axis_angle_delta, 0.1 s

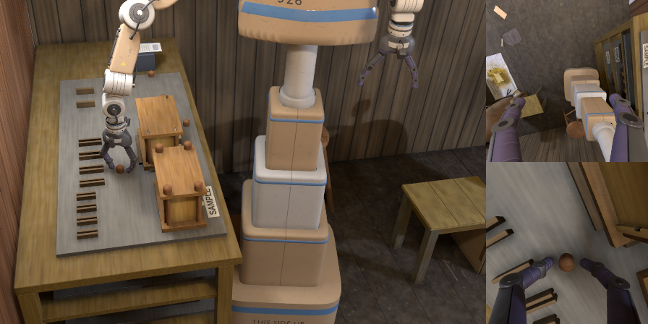R 288 -566 32, 0 0 -100, 28 96 0, 40, tips 0 -29 146, 0 28 147. L 360 195 418, 0 0 -100, 0 -100 0, 126, tips 0 75 146, 0 -74 147. Base. Camera 1759 -211 1205, -79 2 -61, -1 100 4

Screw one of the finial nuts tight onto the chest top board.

right position: 0.0 0.0 0.0; rotation: -0.70 -0.71 -0.13 0.1; gripper: 3.4; thumb: 0.0 0.5 0.0; index: 0.0 -0.5 0.0
left position: 0.0 0.0 0.0
base: 0.0 0.0 0.0
